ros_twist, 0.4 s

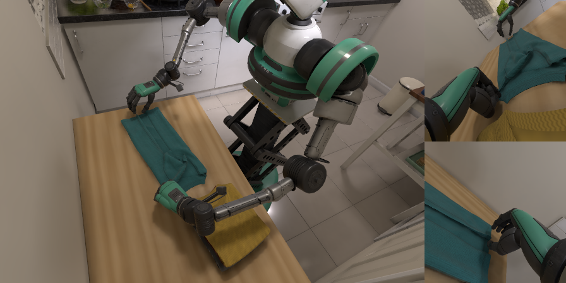R 499 -289 826, 45 5 -89, 89 6 46, 29, tips 15 25 125, 21 69 126, 4 69 125, -12 69 122, -27 71 110. L 564 114 793, 9 -36 -93, -20 91 -37, 0, tips 21 -44 80, 19 -40 121, 6 -44 75, -10 -40 66, -22 -39 59. Base. Camera 687 429 1485, -43 -49 -76, -83 55 11

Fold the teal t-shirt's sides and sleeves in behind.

right_twist: {linear: {x: -0.023, y: 0.014, z: 0.043}, angular: {x: -0.01, y: 0.13, z: 0.02}}
right_gripper: {position: 0.030}
right_thumb: {thumb_x: 0.000, thumb_y: 0.003, thumb_z: 0.000}
right_index: {index_x: 0.000, index_y: 0.000, index_z: 0.000}
right_middle: {middle_x: 0.000, middle_y: 0.000, middle_z: 0.000}
right_ring: {ring_x: 0.000, ring_y: 0.000, ring_z: 0.000}
right_little: {little_x: 0.000, little_y: 0.000, little_z: 0.000}
left_twist: {linear: {x: 0.000, y: 0.000, z: 0.000}, angular: {x: 0.00, y: 0.00, z: 0.00}}
left_gripper: {position: 0.000}
left_thumb: {thumb_x: 0.000, thumb_y: 0.000, thumb_z: 0.000}
left_index: {index_x: -0.002, index_y: -0.004, index_z: 0.000}
left_middle: {middle_x: 0.000, middle_y: 0.000, middle_z: 0.000}
left_ring: {ring_x: 0.000, ring_y: 0.000, ring_z: 0.000}
left_little: {little_x: 0.000, little_y: 0.000, little_z: 0.000}
cmd_vel: {linear: {x: 0.000, y: 0.000}, angular: {z: 0.000}}
